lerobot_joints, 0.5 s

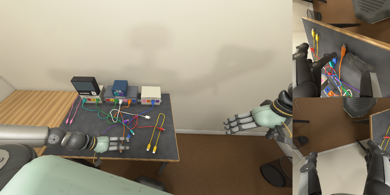R joints 144 57 -139 125 -74 21 59, 423 -329 276, 0 0 -100, 0 100 0, 126, tips 0 -75 145, 23 74 147, 0 74 147, -23 74 147. L joints 65 90 -123 133 -9 -7 33, 290 233 36, 28 -58 -77, -23 74 -64, 22, tips 0 21 144, 23 -87 141, 0 -19 146, -23 -87 140. Torso joints 797. Base. Camera 128 22 700, 65 17 -75, 25 -97 0
{"right_j1.pos": 143.9, "right_j2.pos": 57.4, "right_j3.pos": -139.1, "right_j4.pos": 125.2, "right_j5.pos": -74.4, "right_j6.pos": 20.8, "right_j7.pos": 58.8, "right_grip.pos": 100, "right_thumb_x.pos": 0.0, "right_thumb_y.pos": -75.3, "right_thumb_z.pos": 145.1, "right_index_x.pos": 23.0, "right_index_y.pos": 73.7, "right_index_z.pos": 146.7, "right_middle_x.pos": 0.0, "right_middle_y.pos": 73.7, "right_middle_z.pos": 146.7, "right_ring_x.pos": -23.0, "right_ring_y.pos": 73.7, "right_ring_z.pos": 146.7, "left_j1.pos": 64.6, "left_j2.pos": 90.4, "left_j3.pos": -123.2, "left_j4.pos": 132.6, "left_j5.pos": -9.3, "left_j6.pos": -6.7, "left_j7.pos": 32.9, "left_grip.pos": 18, "left_thumb_x.pos": 0.0, "left_thumb_y.pos": 21.4, "left_thumb_z.pos": 144.5, "left_index_x.pos": 23.0, "left_index_y.pos": -86.6, "left_index_z.pos": 140.7, "left_middle_x.pos": 0.0, "left_middle_y.pos": -18.8, "left_middle_z.pos": 146.5, "left_ring_x.pos": -23.0, "left_ring_y.pos": -86.7, "left_ring_z.pos": 140.2, "t1.pos": 797.3, "forward.pos": 0.0, "left.pos": 0.0, "turn_left.pos": 0.0}

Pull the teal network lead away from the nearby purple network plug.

{"right_j1.pos": 144.0, "right_j2.pos": 57.5, "right_j3.pos": -139.1, "right_j4.pos": 125.3, "right_j5.pos": -74.5, "right_j6.pos": 20.8, "right_j7.pos": 58.8, "right_grip.pos": 100, "right_thumb_x.pos": 0.0, "right_thumb_y.pos": -75.3, "right_thumb_z.pos": 145.1, "right_index_x.pos": 23.0, "right_index_y.pos": 73.6, "right_index_z.pos": 146.8, "right_middle_x.pos": 0.0, "right_middle_y.pos": 73.6, "right_middle_z.pos": 146.8, "right_ring_x.pos": -23.0, "right_ring_y.pos": 73.6, "right_ring_z.pos": 146.8, "left_j1.pos": 74.9, "left_j2.pos": 63.5, "left_j3.pos": -115.2, "left_j4.pos": 141.9, "left_j5.pos": -58.6, "left_j6.pos": -40.5, "left_j7.pos": 78.0, "left_grip.pos": 21, "left_thumb_x.pos": 0.0, "left_thumb_y.pos": 23.5, "left_thumb_z.pos": 144.4, "left_index_x.pos": 23.0, "left_index_y.pos": -102.2, "left_index_z.pos": 129.4, "left_middle_x.pos": 0.0, "left_middle_y.pos": -20.8, "left_middle_z.pos": 146.5, "left_ring_x.pos": -23.0, "left_ring_y.pos": -102.0, "left_ring_z.pos": 130.3, "t1.pos": 797.3, "forward.pos": -0.1, "left.pos": -0.1, "turn_left.pos": 0.0}
